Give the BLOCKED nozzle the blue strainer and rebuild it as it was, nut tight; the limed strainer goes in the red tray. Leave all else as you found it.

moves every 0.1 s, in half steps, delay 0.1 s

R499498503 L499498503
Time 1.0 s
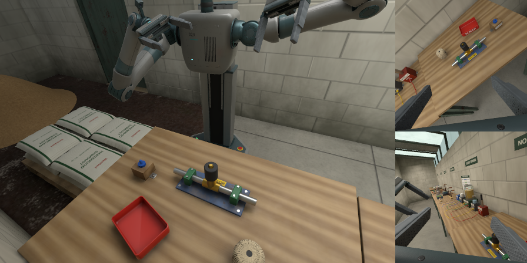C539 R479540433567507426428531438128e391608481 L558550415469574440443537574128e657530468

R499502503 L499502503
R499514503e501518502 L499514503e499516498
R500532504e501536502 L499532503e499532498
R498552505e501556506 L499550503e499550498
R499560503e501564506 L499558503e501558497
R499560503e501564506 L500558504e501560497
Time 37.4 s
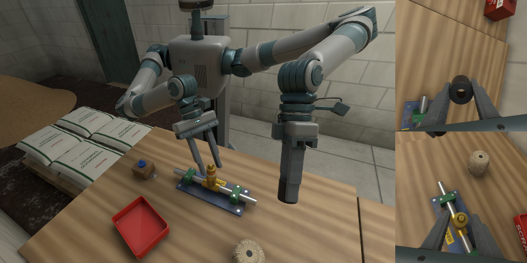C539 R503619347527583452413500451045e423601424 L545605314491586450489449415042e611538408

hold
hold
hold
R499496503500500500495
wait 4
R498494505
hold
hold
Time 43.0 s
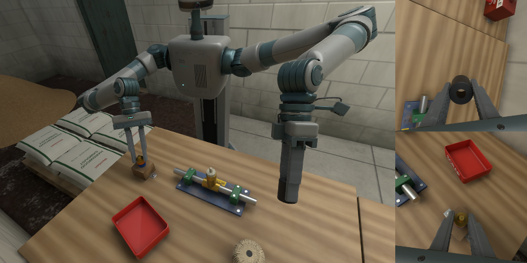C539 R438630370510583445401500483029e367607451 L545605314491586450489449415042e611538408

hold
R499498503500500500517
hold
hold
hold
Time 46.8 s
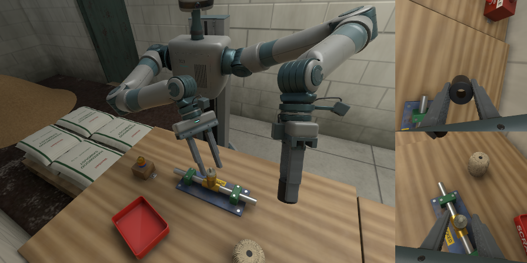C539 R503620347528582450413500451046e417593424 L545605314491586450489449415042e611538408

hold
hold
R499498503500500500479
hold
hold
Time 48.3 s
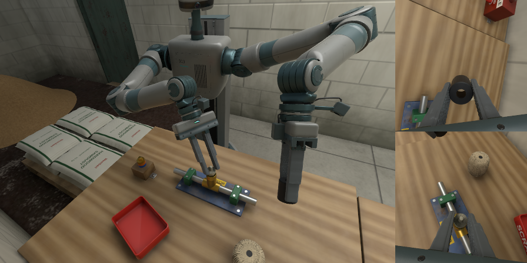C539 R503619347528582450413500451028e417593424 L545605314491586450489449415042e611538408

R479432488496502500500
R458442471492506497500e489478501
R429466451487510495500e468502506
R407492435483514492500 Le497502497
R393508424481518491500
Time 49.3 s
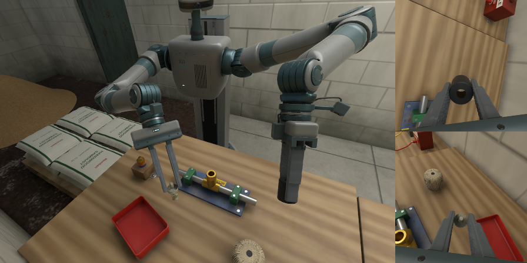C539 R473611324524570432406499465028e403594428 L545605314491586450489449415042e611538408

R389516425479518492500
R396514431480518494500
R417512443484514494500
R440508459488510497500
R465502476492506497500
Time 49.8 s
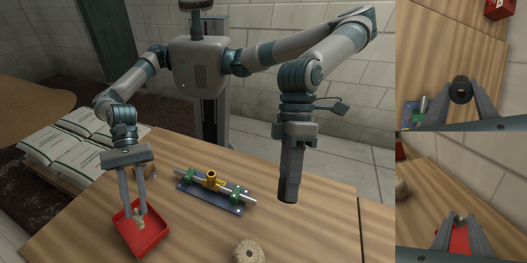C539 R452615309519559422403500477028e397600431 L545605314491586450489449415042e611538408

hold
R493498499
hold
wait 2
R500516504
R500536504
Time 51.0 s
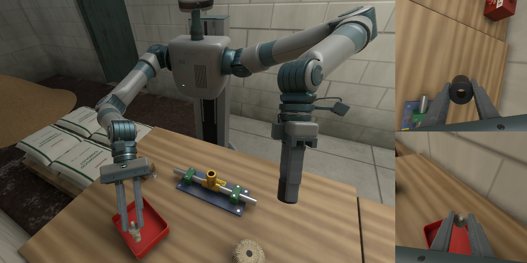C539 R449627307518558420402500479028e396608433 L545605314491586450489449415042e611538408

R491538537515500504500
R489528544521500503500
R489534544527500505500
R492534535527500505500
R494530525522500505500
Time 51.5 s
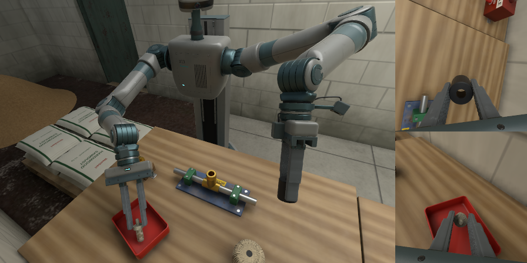C539 R448636314516566426402500479028e394610435 L545604314491586450489449415042e611538408

R499518516515500504500
R498508510508500503515
hold
hold
hold
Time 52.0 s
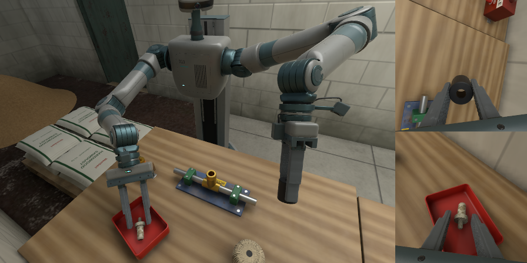C539 R447641317514573434402500478043e395608434 L545605314491586450489449415042e611538408

hold
hold
R501482502
R499460503
R499428503
R497404508
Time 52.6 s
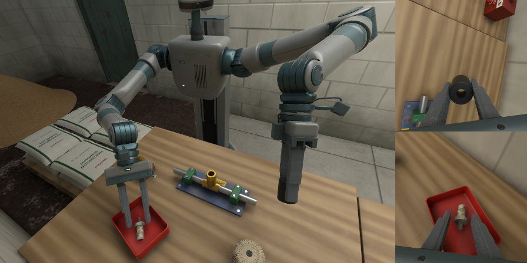C539 R447637317514573434402500478043e395607433 L545605314491586450489449415042e611538408

R495394528502502499500
R491400557504502500500
R483426589507502501500
R480456615510502502500e443494528
R476484630512504501500e437508535
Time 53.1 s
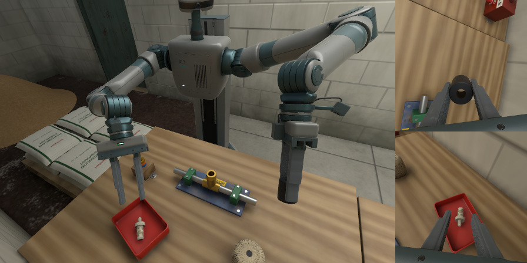C539 R445619326513575435402500480043e390597434 L545605314491586450489449415042e611538408

R476496636513504500500
R477502638513504500500
R477502638514502502500
R477502633512502503500
R479502624512502503500
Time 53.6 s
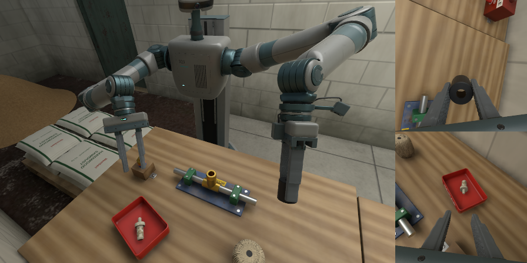C539 R441618353511580441402500482043e376599443 L545605314491586450489449415042e611539408

R482502600512502501500
R487502574
R492502545
hold
hold
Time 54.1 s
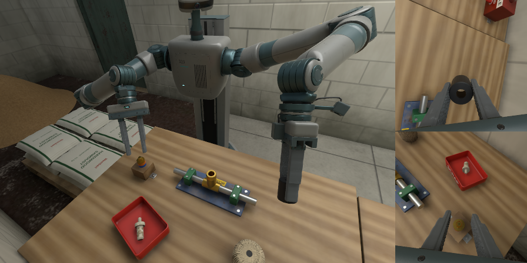C539 R438618370509583445401500483043e368599449 L545605314491586450489449415042e611539408

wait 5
R501500502
hold
hold
hold
R499512503
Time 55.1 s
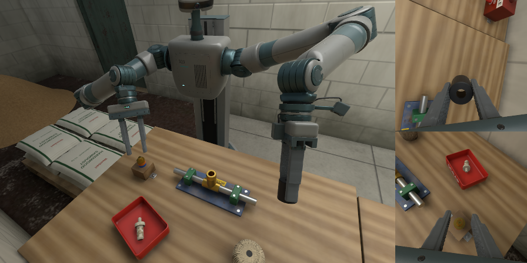C539 R438619370510583446401500483043e368599449 L545605314491586450489449415042e611539408

R499526503
R498540505
R497548503
R497548503
R499546503
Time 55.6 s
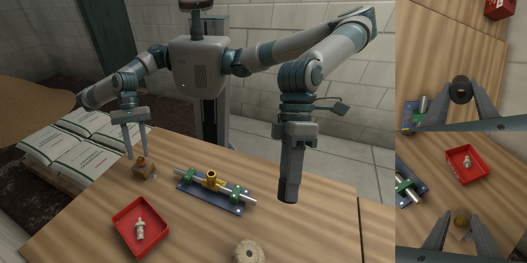C539 R438625370509583446401500483043e368603450 L545605314491586450489449415042e611539408

R499540503
R500534504
R500524504
hold
hold
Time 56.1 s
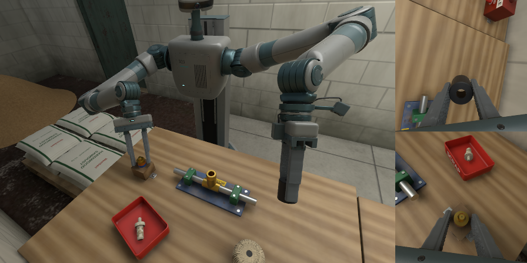C539 R438633370510583446401500483043e367608452 L545605314491586450489449415042e611539408

hold
R499498503500500500481
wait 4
R499498503500500500494
hold
hold
R499480503
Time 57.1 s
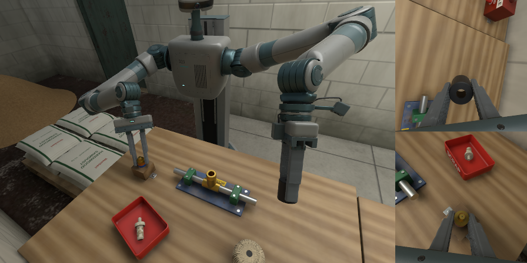C539 R438633370509583446401500483029e367609452 L545605314491586450489449415042e611539408

R499460503
R498438501
R501424502
R504408500
R516396497
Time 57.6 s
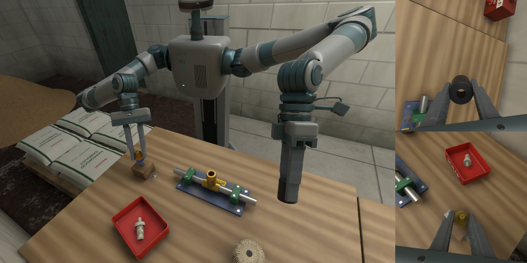C539 R438624370509583446401500483029e368604450 L545605314491586450489449415042e611539408

R548408485500494500500
R586432472500486500500
R616460460500482500500
R631476456498480501500
R635486454498480501500
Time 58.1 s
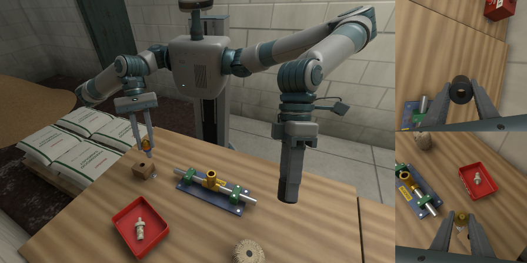C539 R452609365513584447403500476029e377592441 L545605314491586450489449415042e611539408

R635490454497478499500
R636490456497478499500
R634490457497478499500
R636490456497478499500
R631492456499480498500
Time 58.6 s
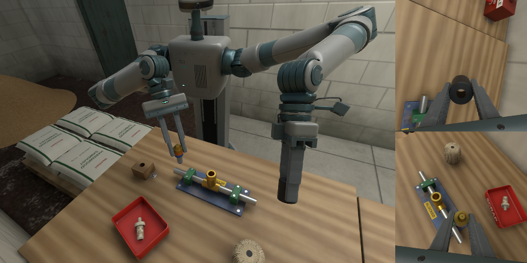C539 R480607355521584450408500462029e398587429 L545605314491586450489449415042e611538408

R618494459499482498500
R598500469497484499500
R565514479
R535524491
R512522497
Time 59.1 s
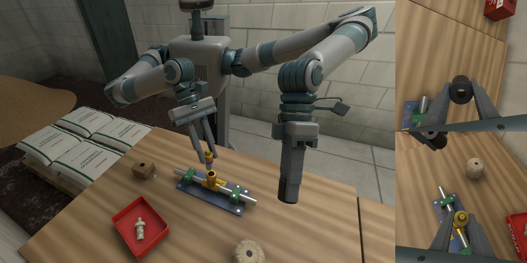C539 R502608347526584452413500451029e418584424 L545605314491586450489449415042e611538408

hold
hold
hold
hold
R500504504
R498510505502500499500
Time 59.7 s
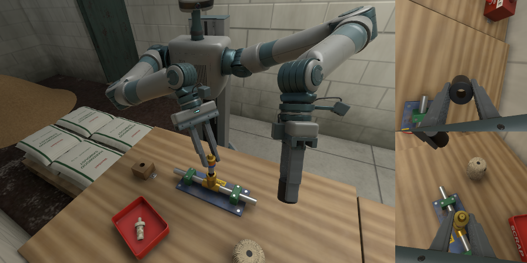C539 R503611347527583452413500451029e419586424 L545605314491586450489449415042e611538408

R498514505
R497514503
R499510503
hold
hold
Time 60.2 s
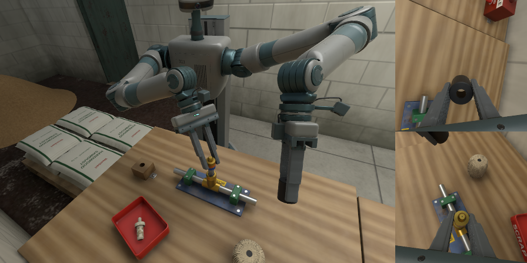C539 R503614347527584452413500451029e418588424 L545605314491586450489449415042e611538408

hold
hold
R499508503
R499516503
R499526503
R499528503
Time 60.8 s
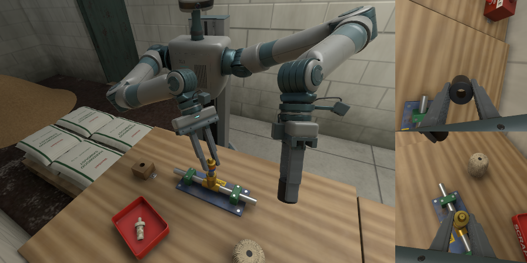C539 R503616347527584452413500451029e418589424 L545605314491586450489449415042e611538408

R500528504
R500526504
hold
R499508503
hold
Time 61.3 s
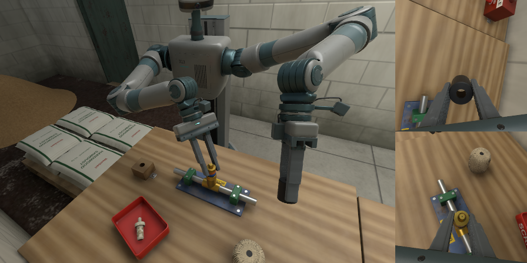C539 R503621347527584452413500451029e418593424 L545605314491586450489449415042e611538408

hold
hold
R499498503500500500517
hold
hold
hold
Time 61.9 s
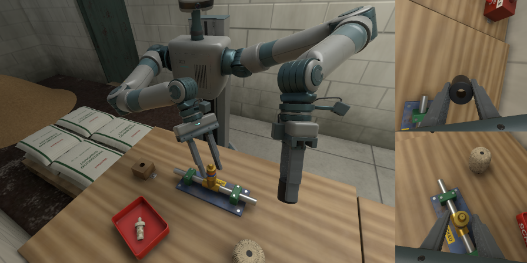C539 R503622347527584453413500451046e418593424 L545605314491586450489449415042e611538408

R497494503
R497480503
R497460503e508486499 L498496505
R497428503 L486496513504498500500
R493406508 L472498526511498499500
R468408526500504500500 L447500544519496498500
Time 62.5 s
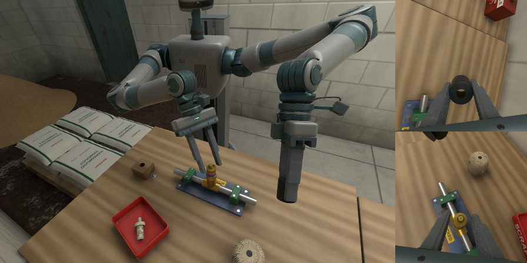C539 R502615347527584453413500451046e418590424 L544605314491587451490450414042e611538408

R437424546500508500500 L426498560525494497500e434468475
R409454566501512502500 L408498573531492495500e418464469
R394476577503514501500 L399498581535492495500
R388492582503514501500 L396498585535490495500
R389500584503514501500 L397498587538490496500
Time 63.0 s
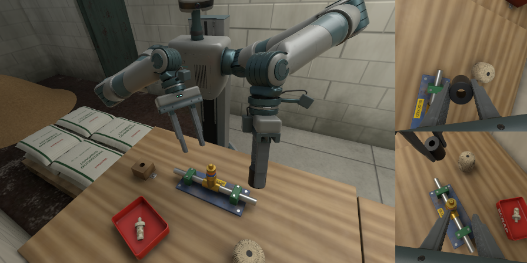C539 R488603357524584451410500457046e408584426 L528605327496595468493468406042e598531404

R391502580503514501500 L397498587538490496500e401478466
R398502575503514503500 L397496587536490497500
R418502561505512502500 L406500578534492498500
R440502547 L419502568530492497500
R465500529503504501500 L443512548522496499500
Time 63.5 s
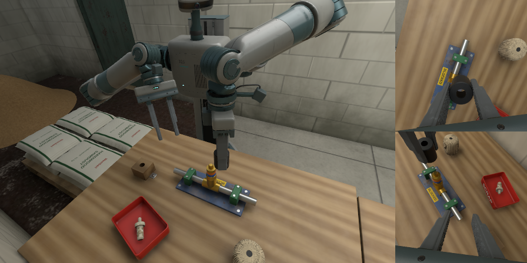C539 R468603372518585450406500466046e388586434 L508605344500600492499492400042e579524398

L467522528
L487520515
hold
hold
L499498503
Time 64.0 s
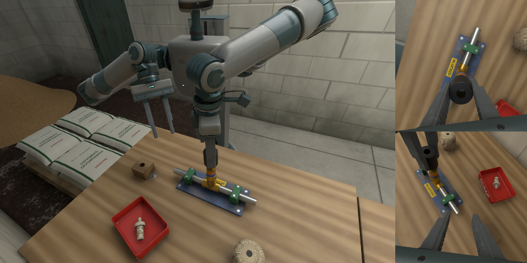C539 R465603374517585451406500467046e385587436 L502609348500600500501500400042e572525396

hold
hold
L498506501e496512491
L498516501e497516488
L498528501
L499534503
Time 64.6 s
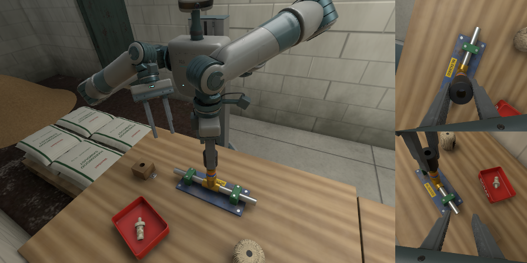C539 R465603374517585451406500467046e385587436 L502610348500600500500500400042e572526395

L499540503
L500542504
L499540503
L499536503
L499528503
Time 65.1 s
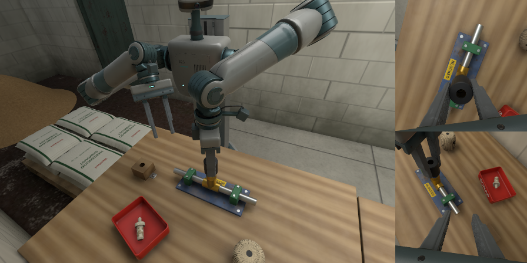C539 R465603374517585451406500467046e385587436 L502619348500600500501500400042e571528393

L499522503
L499512503
Le499514492
hold
hold
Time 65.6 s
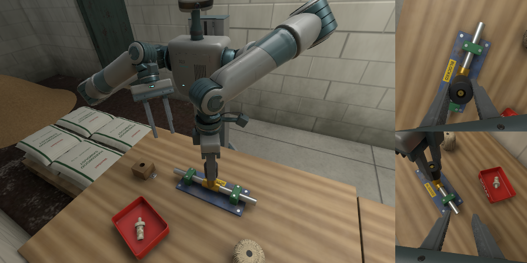C539 R465603374517585451406500467046e385587436 L502623348500600500500500400042e571530392

hold
hold
L499500503500546500500
L499500503500592500500
L499500503500628500500e513538481
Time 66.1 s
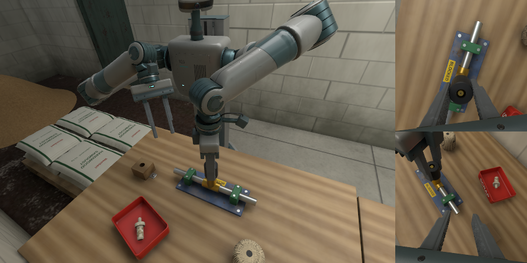C539 R465603374517585451406500467046e385587436 L502623348500600500489500401042e572531391

L499500503500640500500
L499500503500644500500e513542481
L499500503500646500500
L499500503500648500500e508540483
L499500503499648498500
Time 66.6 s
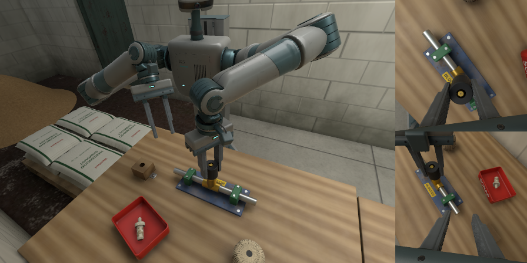C539 R465603374517585451406500467046e385587436 L502623348500600500411500454042e575538389

L499500503499646498500e506538484
L501500502499646498500
L501500502499646498500e501536484
L501500502499648498500
L501500502499648498500e500532487
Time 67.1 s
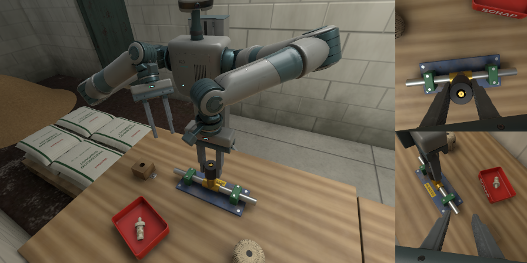C539 R465603374517585451406500467046e385587436 L502623348500600500416500554042e578544386

L499500503499646498500
L499500503499646498500e499532487
L498500501499646498500
L498500501499646498500
L501500502497646499500e499522492
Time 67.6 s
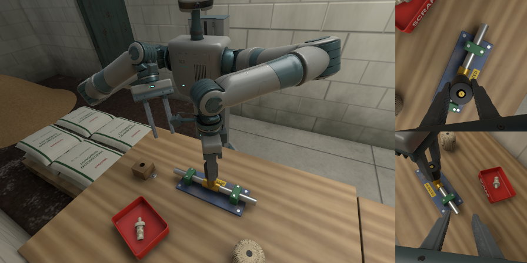C539 R465603374517585451406500467046e385587436 L502623348500600500503500600042e579550385

L501500502498644501500
L501500502500642500500e497506497
L501500502498642501500
L498500501498644501500
L498500501500642500500
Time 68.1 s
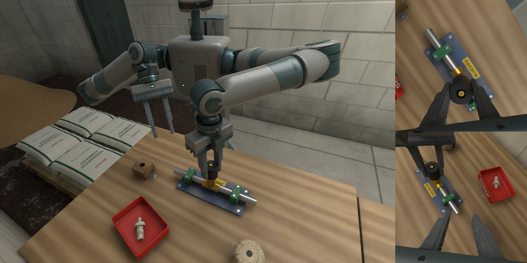C539 R464603374517585451406500467046e385587436 L502623348500600500587500549042e579552384

L498500501500642500500e495500498
L498500501500642500500
L499500503500640500500
L499500503500608500500e500514496
hold
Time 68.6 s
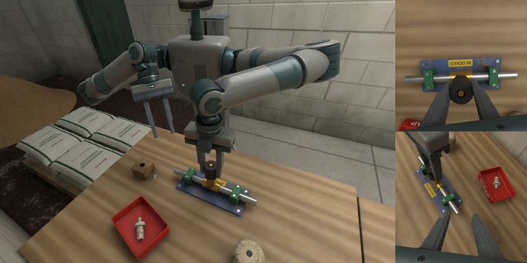C539 R465603374517585451406500467046e385587436 L502623348500600500588500453042e579552384

L499500503500526500500
hold
hold
hold
L499500503500500500511
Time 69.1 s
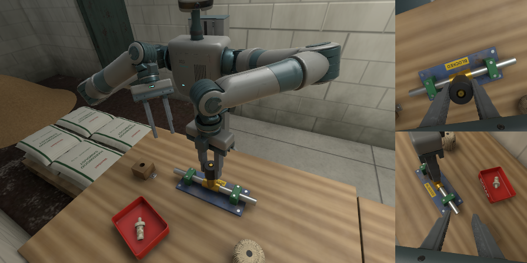C539 R465603374517585451406500467046e385587436 L502623348500600500578500438042e579553384

hold
hold
hold
L499496503500482500500e493486503
L499496503498440501500e484450514
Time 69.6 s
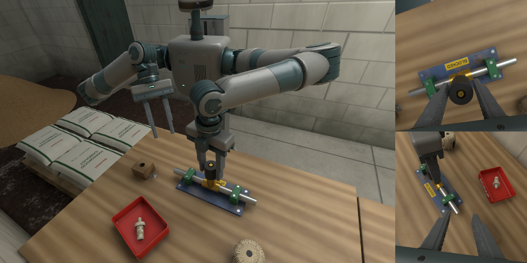C539 R465603374517585451406500467046e385587436 L502624348500600500578500438053e579553383

L498496501498398501500
L499496503498368501500
L499498503500358500500
L501498502500356500500
L501498502500356500500e484472507
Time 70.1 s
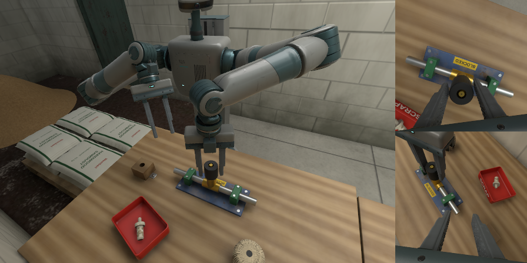C539 R465603374517585451406500467046e385587436 L502624348500600500600500509053e577544387

L499496503500354500500
L499496503498356501500e486482504
L499498503498360501500
L499498503498364501500e489484505
L499498503500362500500
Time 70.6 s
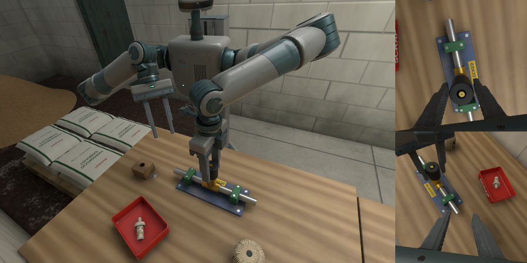C539 R465603374517585451406500467046e385587436 L502624348500600500545500590053e575538389

L499498503500358500500
L499496503500356500500e476470511
L499496503498356501500
L500496504498356501500
L499498503498354501500e478474510
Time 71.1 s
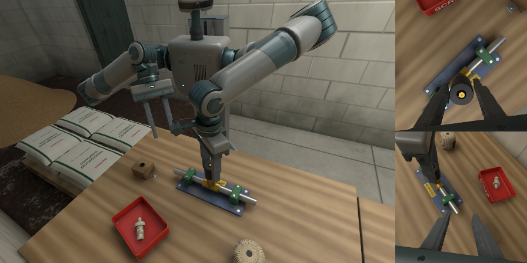C539 R465603374517585451406500467046e385587436 L502623348500600500448500585053e571531391

L499496503500354500500e484488503
L499498503500354500500e490500498
L501498502500354500500e495502498
L499498503500356500500e495504498
L499498503498356501500e494504496
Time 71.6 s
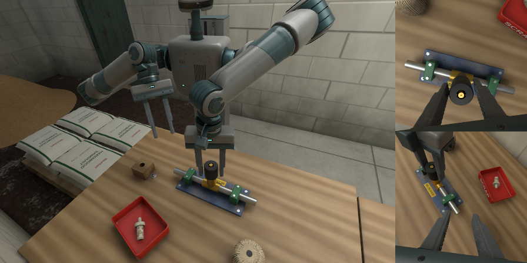C539 R465603374517585451406500467046e385587436 L502624348500600500400500498053e569527393

L499498503498356501500e494504496
L499498503499354498500e496504495
L499496503500364500500e496504495
L499496503500404500500
hold
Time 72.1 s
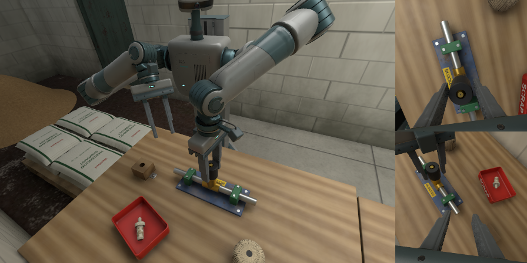C539 R465603374517585451406500467046e385586436 L502623348500600500447500415053e569527393

hold
L499498503500496500480
hold
hold
hold
L499498503500510500500e504518489
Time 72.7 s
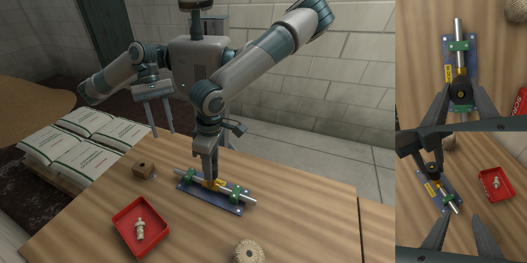C539 R465603374517585451406500467046e385587436 L502623348500600500460500408042e569527393

L499498503500550500500e519542478
L499498503500594500500
L499498503500626500500e521554475
L499498503500640500500
L499498503500640500500
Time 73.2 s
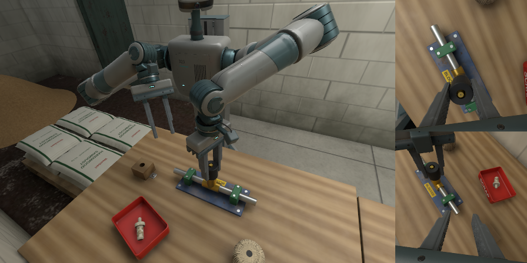C539 R465603374517585451406500467046e385587436 L502623348500600500420500440042e573533390

L499498503500636500500
L499498503500638500500
L499498503499640498500
L499498503499644498500e504532485
L499498503499644498500
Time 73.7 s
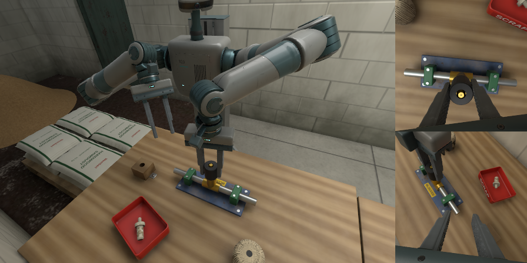C539 R465603374517585451406500467046e385587436 L502624348500600500406500534042e575539388

L499498503499646498500
L501498502499646498500e503532488
L501498502499646498500
L501498502499646498500e503534488
L501498502499646498500
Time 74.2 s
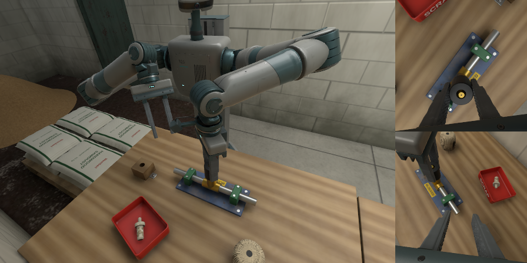C539 R464603374517585451406500467046e385587436 L502624348500600500482500598042e578545386

L501498502499644498500e501530488
L501498502499644498500
L501498502500644500500
L500498500500646500500e496522491
L500498500500646500500
